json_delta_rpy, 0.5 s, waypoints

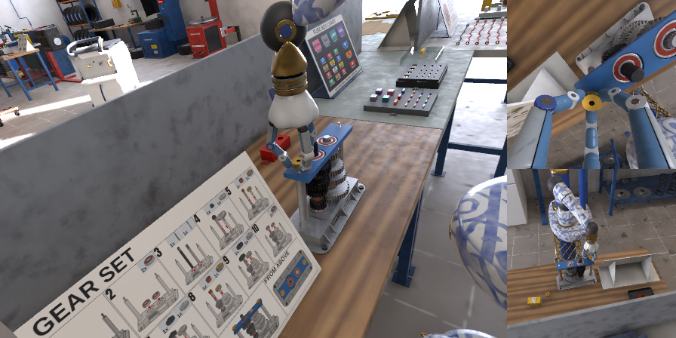R 504 90 220, 0 0 -100, -92 -39 0, 24, tips 0 -19 147, 18 10 146, -17 10 146. Base. Camera 230 541 555, 56 -63 -54, -81 -57 -17

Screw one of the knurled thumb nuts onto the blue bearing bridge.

{"arm": {"position": {"x": -0.3, "y": 0.4, "z": -10.3}, "grip": 0.06, "thumb": {"thumb_x": 0.0, "thumb_y": 15.5, "thumb_z": -7.3}, "index": {"index_x": -20.6, "index_y": -11.2, "index_z": -11.8}, "middle": {"middle_x": 17.5, "middle_y": -12.2, "middle_z": -11.0}}}
